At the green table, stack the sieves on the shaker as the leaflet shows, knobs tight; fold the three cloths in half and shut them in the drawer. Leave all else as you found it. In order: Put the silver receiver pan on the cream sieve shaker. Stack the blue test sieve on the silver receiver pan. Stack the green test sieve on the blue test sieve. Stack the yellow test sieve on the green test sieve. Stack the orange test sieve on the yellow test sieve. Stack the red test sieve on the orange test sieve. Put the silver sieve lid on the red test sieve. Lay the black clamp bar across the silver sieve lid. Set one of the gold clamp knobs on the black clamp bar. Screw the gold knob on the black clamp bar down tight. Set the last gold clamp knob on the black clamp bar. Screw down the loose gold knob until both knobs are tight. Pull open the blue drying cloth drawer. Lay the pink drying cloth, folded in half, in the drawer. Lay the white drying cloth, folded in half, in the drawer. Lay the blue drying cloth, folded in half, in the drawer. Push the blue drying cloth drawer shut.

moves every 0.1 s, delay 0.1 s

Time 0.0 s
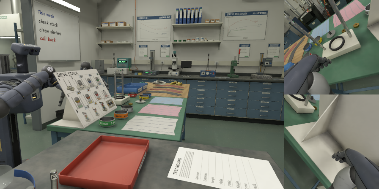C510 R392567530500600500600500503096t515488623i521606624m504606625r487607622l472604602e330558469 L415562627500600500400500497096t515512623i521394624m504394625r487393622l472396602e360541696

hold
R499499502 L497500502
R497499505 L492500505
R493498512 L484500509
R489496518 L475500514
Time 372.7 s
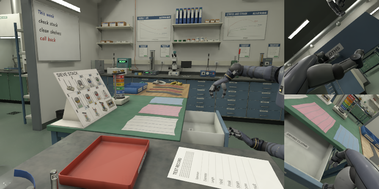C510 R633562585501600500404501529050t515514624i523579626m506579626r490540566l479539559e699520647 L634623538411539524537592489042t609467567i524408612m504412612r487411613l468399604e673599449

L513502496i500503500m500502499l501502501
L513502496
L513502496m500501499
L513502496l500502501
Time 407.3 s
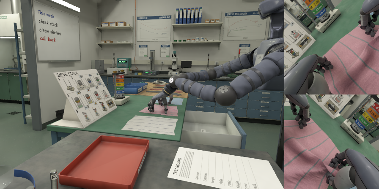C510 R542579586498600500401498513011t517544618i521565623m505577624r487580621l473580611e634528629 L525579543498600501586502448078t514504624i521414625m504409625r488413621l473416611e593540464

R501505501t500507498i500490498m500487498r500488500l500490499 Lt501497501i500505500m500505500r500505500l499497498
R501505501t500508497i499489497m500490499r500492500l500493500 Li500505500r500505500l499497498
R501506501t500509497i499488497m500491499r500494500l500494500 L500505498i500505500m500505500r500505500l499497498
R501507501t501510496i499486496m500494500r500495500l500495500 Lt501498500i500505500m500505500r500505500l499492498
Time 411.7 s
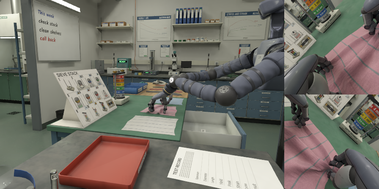C510 R542579586496600500401496513000t519548620i522561626m504555625r487552622l472554609e634529630 L524578542498600501585503448063t515495624i521416625m504417625r488418621l472415609e593540464

L495501502t500494500
L495501502500500498500t500494500
L495501502
L495500501499500499500
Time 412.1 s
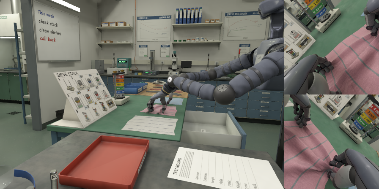C510 R542579586496600500401496513000t519547620i522561626m504555625r487552622l472554609e634529630 L523578543500600501585501448058t515490624i521417625m504417625r487417621l472415609e592539466

L497501501
hold
hold
hold
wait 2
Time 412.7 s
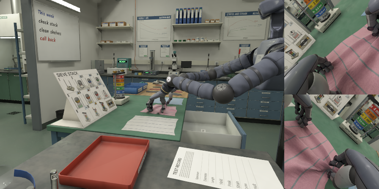C510 R542579586496600500401496513000t519547620i522561626m504555625r487552622l472554609e634529630 L522578544500600500585500448057t515489624i521417625m504417625r487417621l472415609e591538467

L498502500
L497503500
L498502500
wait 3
L499504500
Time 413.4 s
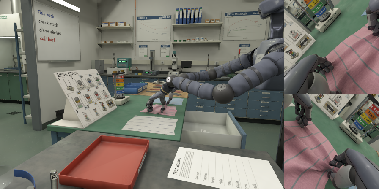C510 R542579586496600500401496513000t519547620i522561626m504555625r487552622l472554609e634529630 L522578543500600500585500448057t515489624i521417625m504418625r487417621l472415609e591538467

L499506500
L499507500
hold
Ri497477491l500499500
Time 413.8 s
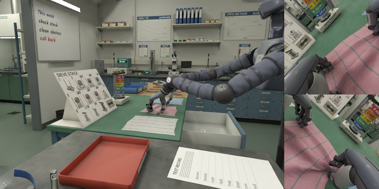C510 R542579586496600501401496513000t519548620i522561626m504555625r487552622l472554609e634529630 L522579544499600500585501448057t515490624i521418625m504418625r487417621l472415609e591538467

Lt500499501
Lt500498501
Rt503521489
L499506499
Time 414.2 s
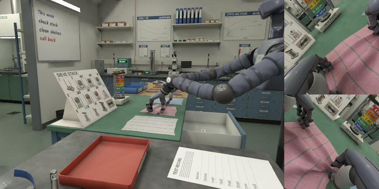C510 R542579585496600500401496512000t516547620i516561626m504555624r487552622l472553609e634529630 L522579543500600500586500448057t515489625i521418625m504418625r487417621l472415609e591538467

Lt499498500m500500501
R500507504 L499506500
Rr500499500
L499506499
hold
Lt499498499
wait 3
Lt500494500i500505500m500505500r500505500l500505500
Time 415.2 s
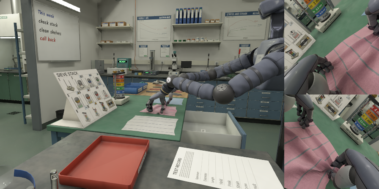C510 R542579585496600500401496512000t516547620i517561626m504555624r487551622l472553609e634529630 L522579543499600500585501448055t515488624i521418625m504418625r487417621l472415609e591538467

L499505500500500500500
Li500505500r500505500l500504500
Lt500499500i500505500m500505500r500505500l500504500
Li500505500m500505500r500505500l500505500
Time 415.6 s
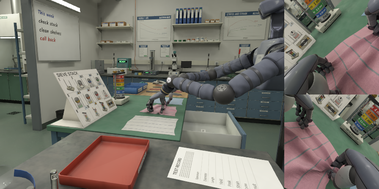C510 R542579585496600500401496512000t516547620i517561626m504555624r487551622l472553609e634529630 L522579543499600501585501448050t515487624i521423625m504421625r488423621l472420609e591538467

Li500505500m500505500r500505500
Li500505500m500505500r500505500l500505500
Lt500499500i500505500m500501500r500505500l500505500
Li500505500r500505500l500505500
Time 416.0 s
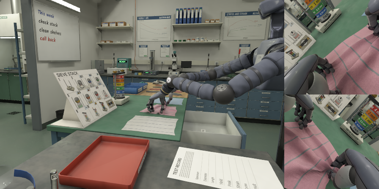C510 R542579585496600500401496512000t516547620i517561626m504555624r487551622l472553609e634529630 L522579544499600501585501448047t515488624i521429625m504422626r488429621l472426609e591538467

L500506499i500505500r500505500l500505500
Li500506500r500505500l500505500
Li500506500r500505500l500505500
Li500507499r500505500l500505500
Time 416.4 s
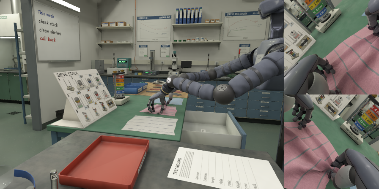C510 R542579585496600500401496512000t516547620i517561626m504555624r487551622l472553609e634529630 L522579544499600501585502448045t515487624i521433626m504422626r488435621l472433609e591538467

Lt501489499i500507498m500503499r500499500l500499500
Lt502475496i499514495m500507498
Lt503463491i499520493m500510498l501498500
Lt503463489i499516494m500509498r500500501l501501500
